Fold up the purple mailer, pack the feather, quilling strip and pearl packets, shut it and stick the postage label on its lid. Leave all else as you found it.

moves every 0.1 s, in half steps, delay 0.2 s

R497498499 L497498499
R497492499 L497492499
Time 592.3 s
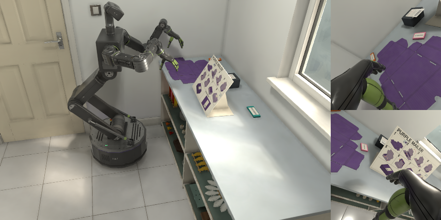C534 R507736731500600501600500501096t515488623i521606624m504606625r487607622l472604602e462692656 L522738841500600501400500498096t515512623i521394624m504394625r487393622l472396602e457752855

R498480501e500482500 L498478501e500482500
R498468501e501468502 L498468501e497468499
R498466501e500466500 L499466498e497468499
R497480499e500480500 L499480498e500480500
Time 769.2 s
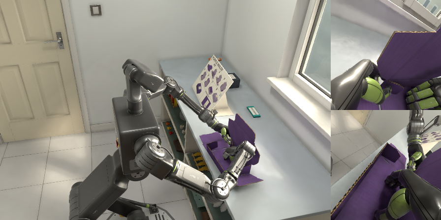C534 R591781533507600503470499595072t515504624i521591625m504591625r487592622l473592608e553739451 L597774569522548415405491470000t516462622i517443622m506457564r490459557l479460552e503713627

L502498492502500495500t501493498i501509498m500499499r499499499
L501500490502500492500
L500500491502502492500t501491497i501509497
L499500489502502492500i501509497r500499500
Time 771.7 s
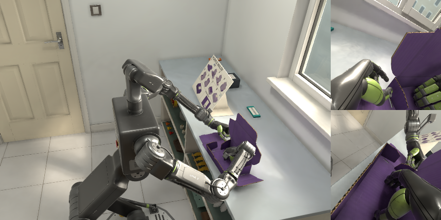C534 R590781533506600503470499595073t515503624i522591625m504591625r487592622l473592608e553739451 L593774577526548416404500470010t516470623i517434625m506456566r490458558l478459553e496716631

L493498524m500500502l500500503
Lt500501500m500500502r500500502
Ll500500502
Lm500500502
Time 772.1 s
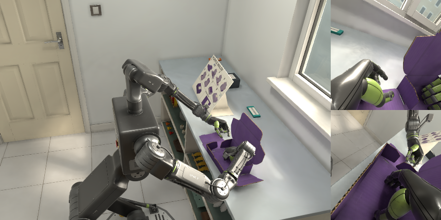C534 R590781533506600503470499595073t515503624i522590625m504591625r487592622l473592608e553739451 L591774587526548416405500470018t515476624i515430625m506456570r490460564l479461558e493713633

Lt500502500i500498500m500500502
Lt500514502i500483500m499497511r500501505l501500501
Lt499534499i500464495m498477534r499494526l501501514
Lt500548488i501452485m497439539r496460547l497484538
Lt499543482i503461483m499426523r494420535l492443540
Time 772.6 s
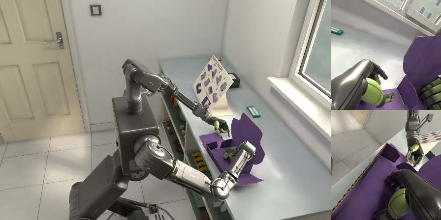C534 R590781533506600503470499595073t515503624i522590625m504591625r487592622l473592608e553739451 L591774587526549416404500470025t515480625i515424626m506456576r490460567l479461560e493713633

Lt500527483i504478487m500438499r498426513l488419511
Li505491494r502455493l494435485
Lt501504496m500488495r503480491l498469479
Lr501490494l501491490
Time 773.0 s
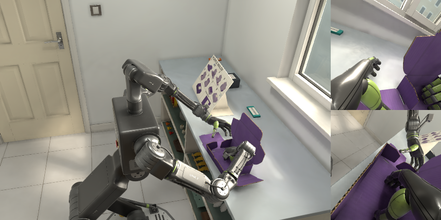C534 R590781533506600503470499595073t515503624i522590625m504591625r487592622l473592608e553739451 L591774587526549416404500471096t514533610i518374609m504381613r485389614l471406605e493713633

L479496486506498503500
L435488464518498508500i500499500
L405478449528498510500
L402476444534496513500
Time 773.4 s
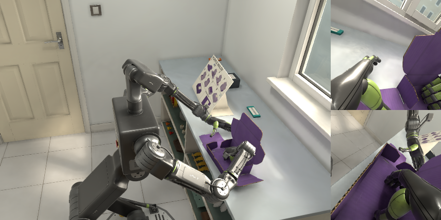C534 R590781533506600503470499595073t516503624i522590625m504591625r487592622l473592608e553739451 L589775586526550417405499470096t515537606i521371607m504370608r487370605l469375584e492712634

L415476444540496515500
L440472444545496517500
L465472448550496521500e554462487
L490472451555494522500e596452471
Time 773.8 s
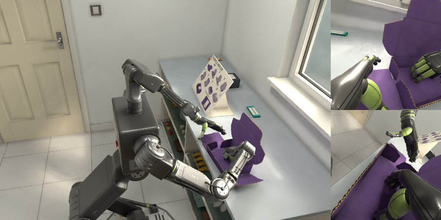C534 R590781533506600503470499595073t515503624i521590625m504591625r487592622l473592608e553739451 L569771575523571434406499466096t515537606i521370607m504370608r487369604l469375584e478709640

L511470458560494522500t500499501i500502501m500501500r500502502l501501501
L527470461563494525500t500496503i500504503m500502501
L539470463565494524500t500499500i500502501m500501500l500501501
L548470463565494524500t500496503i500503502m500501501e630440375
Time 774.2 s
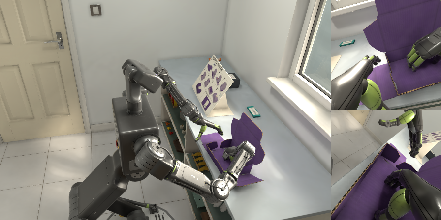C534 R590781533506600503470499595073t515503624i522590625m504591625r487592622l473592608e554740451 L565765567513594468408499460096t515536606i521370607m504370608r487370605l470375584e495700634

L546482468557494522500t500493505i500504502m500502501
L529516482533496512500t500490507i500506504m500503502
L512542496t500503498i500498499m500500501
L504532503
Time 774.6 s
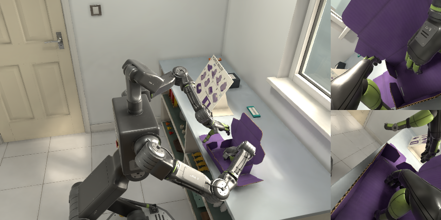C534 R590781533506600503470499595073t515503624i522591625m504591625r487592622l473592608e554739451 L573760561496599514410503456096t515532610i521375610m504372609r487371606l470377585e522689610

hold
hold
L498510501498500501500
L496522505497500504500
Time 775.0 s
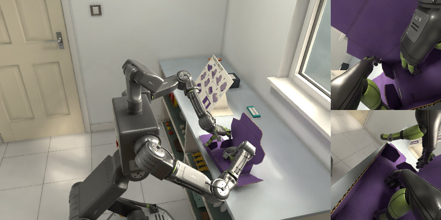C534 R590781533506600503470499595072t515503624i522591625m504591625r487592622l473592608e554739451 L575766561494598519411503455096t515534609i521373609m504372610r487371606l470377585e525693606

L497526504497500504500
L499522503497500504500
L500514500e503500496
Le503496494
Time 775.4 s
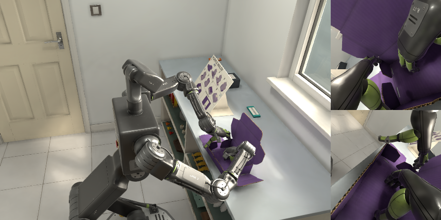C534 R590781533506600503470499595072t515504624i522591625m504591625r487592622l473592608e554739451 L575770562493598517411501455096t515534608i521373609m504372610r487371606l470377585e525695607

hold
L497498499
hold
L498502501499500503500t500498502m500501500r500503502l501502503
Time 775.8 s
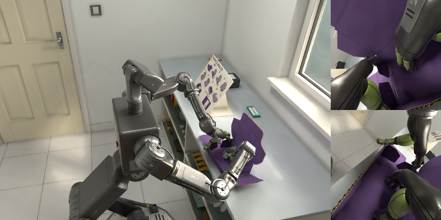C534 R590781533506600503470499595073t515503624i522591625m504591625r487592622l473592608e554740451 L575772562491598517410500455096t515534608i521373609m504372610r487371606l470377585e525695606

L497510499497498506500t500495504i500503502m500502501
L496518497497498511500t500497503i500505504m500505504r500505504l501503503
L498522496495500512500t500496503l501503503
L496524497493500513500i499504503m501505504r500504504l501504504
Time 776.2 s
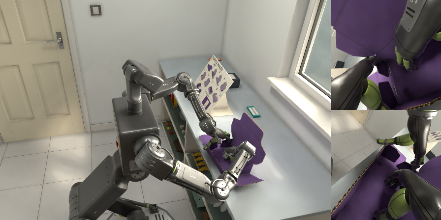C534 R590781533506600503470499595073t515504624i522591625m504591625r487592622l473592608e554739451 L574773562489598515411497455096t515533610i521373610m503372610r487373608l470378587e525696606

L496526500494498514500t502498501r500505504
L497528499495498516500t503494504m502501500l501503503
L498530501495498516500t503493505i498503502m502501500r500503502l500503503
L498532501495498516500l500502502
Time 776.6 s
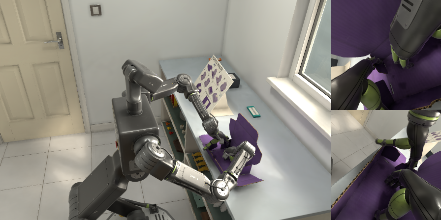C534 R590781533507600503470499595072t515504624i521591625m504591625r487592622l473592608e554740451 L573776561480597511412487455096t512533609i523377613m501377614r487379613l471382592e525698606

Lm504501501
hold
hold
L499522503
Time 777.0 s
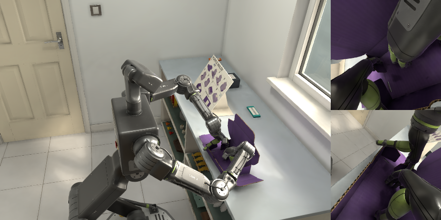C534 R590781533507600503470499595072t514504624i521591625m504591625r487592622l473592608e554740451 L573777560472596507414478454096t511529613i524377613m499376613r487381615l472385594e525700606

L499518503
L502516504499500507500
L504514503
L504512503500500509500
L505512502
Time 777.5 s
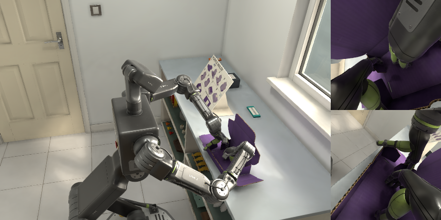C534 R590781533507600503470499595072t514504624i521591625m504591625r487592622l473592608e554740451 L573777560472596506414478454096t512528613i524378614m499376613r487382615l472385594e525699606

L505510502499500510500t503496503i497504502m505504503r500502502l500502502
L505510502
Lt503496502
Lt503496502i497502502m504503502r500502501l500502501
